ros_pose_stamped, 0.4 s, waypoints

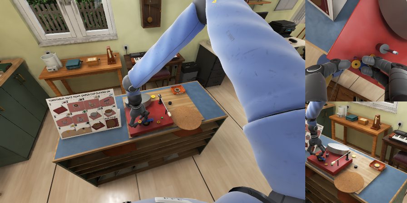R 645 19 951, 3 -4 -100, 67 -74 5, 27, tips 0 -26 159, 15 24 160, -15 24 160. Base. Head -7 46. Camera 138 -13 1680, 69 -8 -72, -12 -99 0
pose: {position: {x: 0.6445, y: 0.0190, z: 0.9513}, orientation: {x: 0.933, y: 0.358, z: 0.009, w: 0.025}}
gripper: {position: 0.0272}
thumb: {thumb_x: 0.0000, thumb_y: -0.0258, thumb_z: 0.1588}
index: {index_x: 0.0152, index_y: 0.0240, index_z: 0.1600}
middle: {middle_x: -0.0152, middle_y: 0.0239, middle_z: 0.1602}
base: {forward: 0.0000, left: 0.0000, turn_left: 0.000}
head: {pan: -0.118, tilt: 0.799}

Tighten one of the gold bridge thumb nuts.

pose: {position: {x: 0.6441, y: 0.0188, z: 0.9517}, orientation: {x: 0.735, y: 0.677, z: -0.002, w: 0.022}}
gripper: {position: 0.0275}
index: {index_x: 0.0152, index_y: 0.0240, index_z: 0.1595}
middle: {middle_x: -0.0152, middle_y: 0.0242, middle_z: 0.1602}
base: {forward: 0.0001, left: -0.0001, turn_left: 0.000}
